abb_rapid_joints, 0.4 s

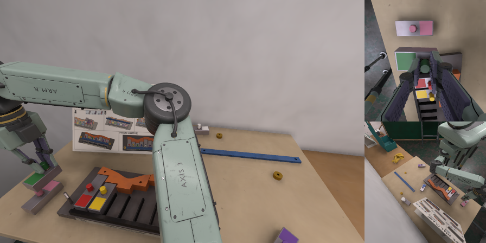R joints -22 118 -81 87 -63 100 21, 397 489 152, 1 1 -100, 100 3 1, 16. Torso joints 580. Base. Camera 241 28 480, 80 27 -54, 32 -95 0
MoveAbsJ [-22.4,117.7,-80.7,86.5,-63.4,99.8,21.5], vmax, fine, tool0;
g_MoveTo 15.8;
Set_torso [579.5];
Set_base [0.0,0.0,0.0];

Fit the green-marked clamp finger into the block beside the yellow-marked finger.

MoveAbsJ [-3.3,115.8,-69.9,105.1,-59.4,100.7,20.3], vmax, fine, tool0;
g_MoveTo 0.0;
Set_base [-0.1,0.0,0.0];
